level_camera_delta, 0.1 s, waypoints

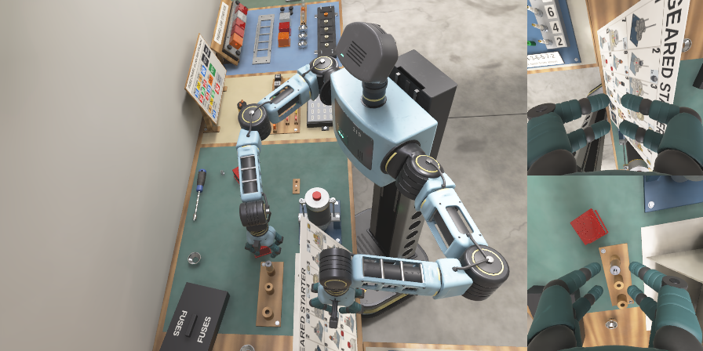R -181 1192 591, 1 100 1, 97 0 -22, 36, tips 18 -26 131, 19 26 131, -19 25 131, -19 -25 131. L 19 1044 352, 0 100 0, -98 0 18, 11, tips 19 14 109, 19 -14 109, -19 -13 109, -19 13 109. Base. Camera 2124, -13 80 59, 99 16 0

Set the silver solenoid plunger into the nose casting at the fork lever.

R500534500499500501499t500500500i500500500m500500500r500500500 L500500500500501501501i500500500m500501499r500500500 B500500500
